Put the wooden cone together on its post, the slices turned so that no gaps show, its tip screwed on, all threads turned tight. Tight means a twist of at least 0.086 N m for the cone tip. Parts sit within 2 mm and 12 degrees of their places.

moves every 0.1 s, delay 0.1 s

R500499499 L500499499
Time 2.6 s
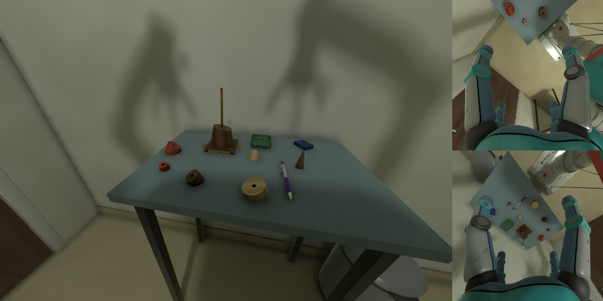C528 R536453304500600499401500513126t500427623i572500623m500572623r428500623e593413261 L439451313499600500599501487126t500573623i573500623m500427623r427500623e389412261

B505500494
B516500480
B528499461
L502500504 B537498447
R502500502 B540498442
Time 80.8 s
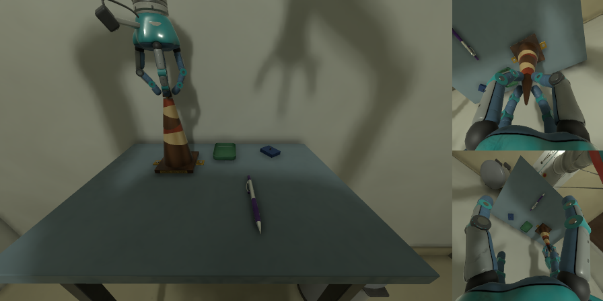C528 R536453304500600499401500513126t500427623i572500623m500572623r428500623e592413261 L468511340501600499405500470020t500517623i517500624m500483624r483500624e421426293

Lt500496498i493500496m500507497r506500497
Lt500493496i488500493m500511494r510500494
Lt500494497i489500495m500510495r509500496
L499498500501502500500t500494497i489500495m500510495r509500496
L499498500501512500500
L499498500500525500500
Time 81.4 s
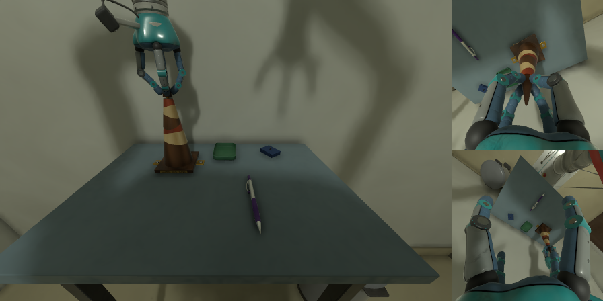C528 R536453304500600499401500513126t500427623i572500623m500572623r428500623e592413261 L468511340501600500404501471013t500513622i514500623m500487623r488500622e421426293

L499498500500540500500m500510495
L499498499501552500500t500493497i487500494m500512494r510500495
L499498499501557500500t500492496i485500493m500513493r511500494
L499498500501558500500t500491495i484500491m500515491r513500492
L499498500501558500500
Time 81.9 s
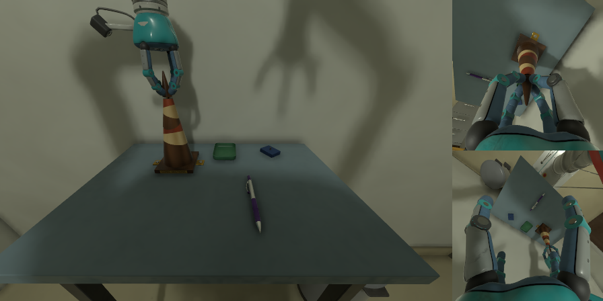C528 R536453304500600499401500513126t500427623i572500623m500572623r428500623e592413261 L468511340500600500412500547013t500513622i513500623m500487623r488500622e417431295

L498498500501558500500m500515492
L498498500500557500500i485500492e494508502
L498498500500558500500i486500492
L498498500501558500500
L498498500501558499500
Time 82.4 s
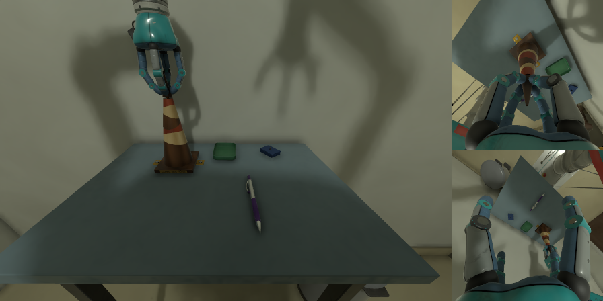C528 R536453304500600499401500513126t500427623i572500623m500572623r428500623e592413261 L468511340500600499500501600012t500512622i513500622m500487622r487500622e413436297

L498498500500558499500
L498498500501558500500e496507502
L498498500501558500500
L498498501501558500500
L498498501500557500500
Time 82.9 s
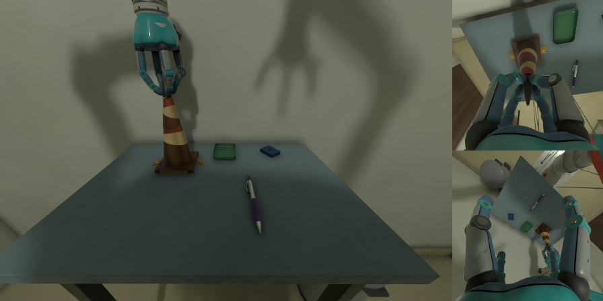C528 R536453304500600499401500513126t500427623i572500623m500572623r428500623e592413261 L468511340500600500589500546012t500513622i513500622m500487622r487500622e410441298

L498498501501558500500e497506501
L498498501501558499500
L498498501501558499500i487500493m500513493r515500492
L498498501500558500500
L498498501501558500500e498505501
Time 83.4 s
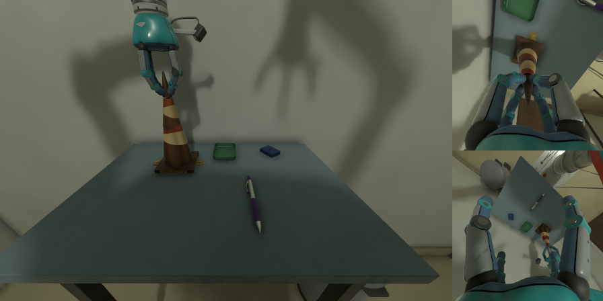C528 R536453304500600499401500513126t500427623i572500623m500572623r428500623e592413261 L468511340501600500582499443012t500513622i513500622m500488622r487500622e408446299

L498498501501558500500
L498498501501558500500
L498498501500558500500
L498498501501556500500e499504501
L499498500501546500500i485500492r512500493
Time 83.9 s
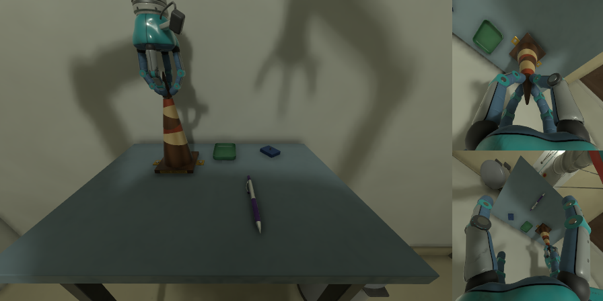C528 R536453304500600499401500513126t500427623i572500623m500572623r428500623e592413261 L468511340501600499488500401012t500513622i514500623m500488622r489500622e407450300

L498498500500533500500
L498498500500518500500
hold
hold
Lt500493497i488500495m500510495r509500495
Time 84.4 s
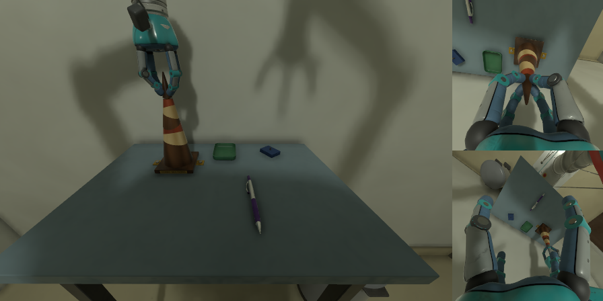C528 R536453304500600499401500513126t500427623i572500623m500572623r428500623e592413261 L468511340501600500440500420012t500513622i514500623m500487622r489500621e407451300

Lt500498499i496500499m500504499r503500499
Lt500501500i501500500m500499500r499500500
Lt500502500i502500500m500498500r498500500
Lt500503500i502500499m500497499r496500500
L500499500500498500500t500504500i503500499m500496499r495500500
L500499499500488500500t500505500i504500499m500495500r494500501
L500498499500475500500r494500501
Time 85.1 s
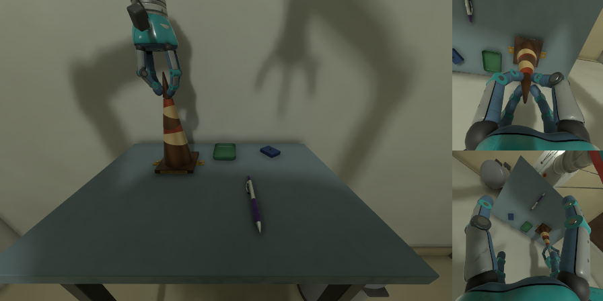C528 R536453304500600499401500513126t500427623i572500623m500572623r428500623e593413261 L468511341501600500441500419019t500516622i518500623m500484622r485500622e407451300

L500498499500460501500t500503501m500497501
L501498499500449501500m500498501r497500501e503493499
L501499499500444500500
L500499499500443500500
L500499499500442500500m500499500
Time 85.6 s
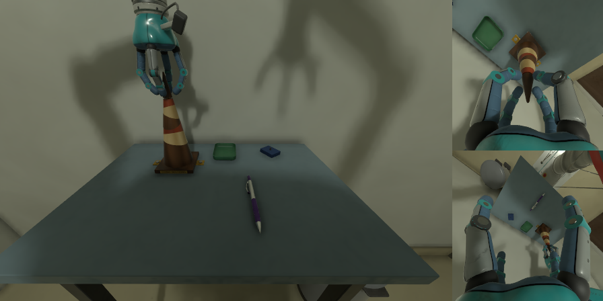C528 R536453304500600499401500513126t500427623i572500623m500572623r428500623e592413261 L468511341500600500514500401028t500521623i522500623m500480623r480500623e408449300

L500498499500442500500e502492498
L500498498500442500500
L500498499500442500500
L500499499500442500500e503491498
L500499499499443500500
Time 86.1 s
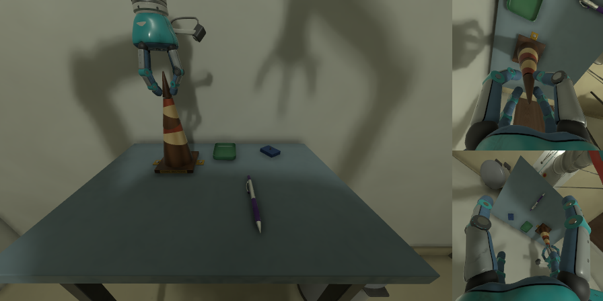C528 R536453304500600499401500513126t500427623i572500623m500572623r428500623e592413261 L468511341500600500594500466029t500521623i522500623m500479623r479500623e409445299

L500498499499443500500
L500498499500442500500
L500498499500442501500
L500499499500443501500e506489497
L500499499500443500500
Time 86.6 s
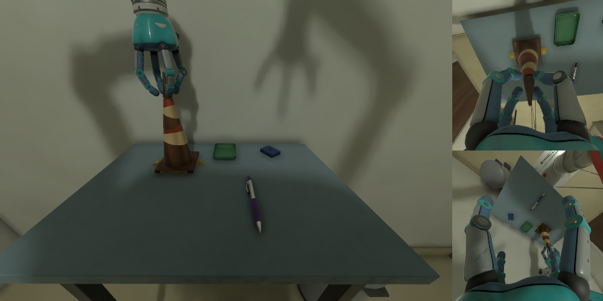C528 R536453304500600499401500513126t500427623i572500623m500572623r428500623e593413261 L468511341500600500574500568029t500521623i522500623m500479623r479500623e411441298

L500498499500443500500
L500498499500442500500
L500498499499442500500
L500498499499443500500e508489497
L500499499500443501500
